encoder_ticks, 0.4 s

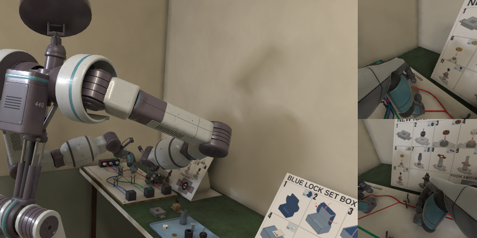R joints 73 50 -99 112 12 -56 133, 637 -121 815, 19 48 -85, 86 -50 -9, 0, tips 24 48 134, 28 65 136, 9 56 79. L joints 35 20 -37 101 7 -69 78, 712 23 832, 16 -45 -88, -90 -44 6, 21, tips 24 -29 133, 25 -87 135, 9 -54 92. Torso joints 540. Base. Camera -975 -980 1481, 90 41 -17, 42 -91 6
2878,2617,925,3321,2186,1409,3566,0,24,48,134,28,65,136,9,56,79,2441,2277,1627,3199,2126,1267,2933,21,24,-29,133,25,-87,135,9,-54,92,540,0,0,2048

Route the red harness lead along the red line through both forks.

2877,2616,925,3320,2186,1410,3566,0,25,56,130,29,57,132,9,56,79,2475,2280,1599,3208,2115,1200,2910,22,24,-29,133,25,-87,135,9,-55,93,540,0,0,2048
